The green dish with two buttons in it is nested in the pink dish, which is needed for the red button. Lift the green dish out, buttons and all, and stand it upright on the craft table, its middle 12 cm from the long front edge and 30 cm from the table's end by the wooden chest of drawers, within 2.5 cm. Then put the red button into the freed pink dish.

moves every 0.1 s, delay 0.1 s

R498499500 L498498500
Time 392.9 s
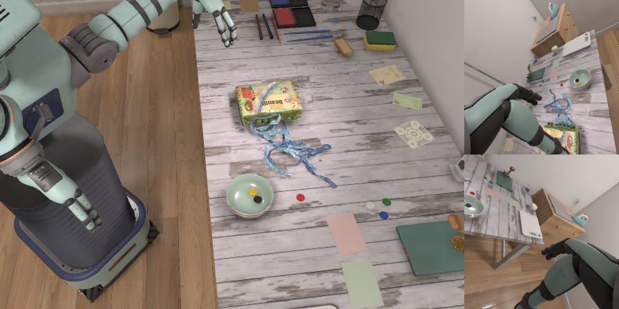C554 R434647329500600500578500437081t513490603i518589604m503590605e363616292 L490633431500600500422500562081t513510603i518411604m503410605e464639500

Lm500501500
Li498500500m500516499
R499498500 Li496500500m500537488
Li496500500m501547468
Li497500500m502536463
Lm501517472
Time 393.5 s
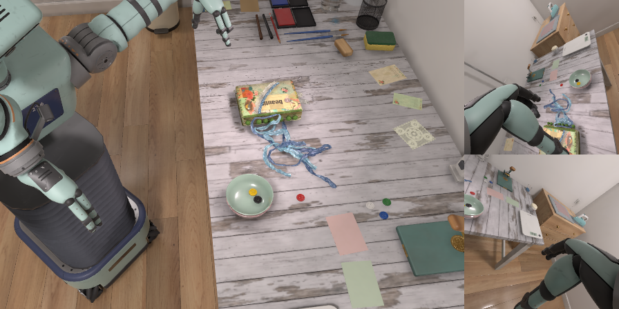C554 R434647329500600500578500437081t513490603i518589604m503590605e363616292 L490633431500600500422500562065t513510603i514411604m504454585e464639500

hold
Lm500502494
Lm500500496
R501500501500498499500t500506501i500494501m500494500
R506503504500496498500t500511501i500489501m500488500
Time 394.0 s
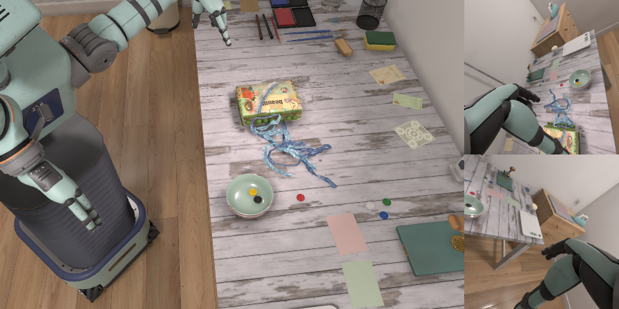C554 R434647329500600500578500438081t513490603i518589604m503589605e363616292 L490633431500600500422500562061t513511603i513411604m505464563e464639500

R513508508500492497500t500511501i500488501m500488500
R521513512499487496500t500512500i500489500m500488500
R526516514499484495500t500511500i500489500m500488500
R528517516499483495500t500512500i500489500m500488500
R529518516499483494500t500512500i500489500m500489500
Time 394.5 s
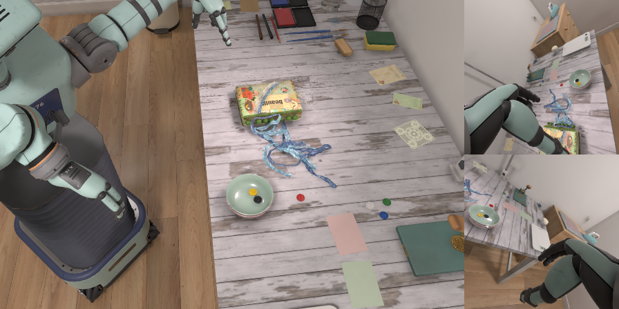C554 R446654335506600500590494456051t513507605i518570606m503571605e369622291 L490633431500600500422500562061t513511603i513411604m505463563e464639500

R529518516499482494500t500507500i500497500m500498500
R529518516499482494500t501520496i500488498m500494499
R529517516499482494500t500501500i500498500m500497500
R530518516500482494500t501507498i500492498m500495499
R530518516500483493500t500493501i500503500m500499500e519531505
